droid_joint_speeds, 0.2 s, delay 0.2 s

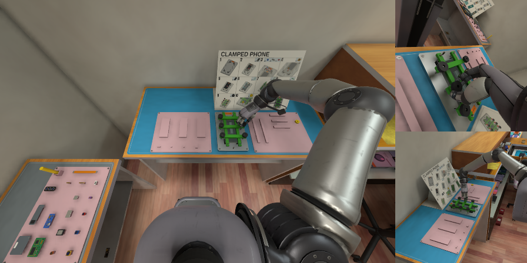R joints 117 36 20 72 -6 -70 -122, 488 -228 64, -3 -2 -100, -34 94 -1, 19, tips 12 23 104, 20 54 105, 5 54 105, -9 36 47. Torso joints 830. Base. Head 0 59. Camera 119 -2 602, 51 0 -86, 0 -100 0

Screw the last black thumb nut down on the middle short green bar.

[-0.08, -0.02, 0.03, -0.08, 0.02, -0.03, -0.02, 0.95, 0.000, 0.000, 0.000, 0.000, 0.000, 0.000, 0.000, 0.000, 0.000, 0.000, 0.000, 0.000, 0.000, 0.000, 0.000, 0.00, 0.00, 0.00]
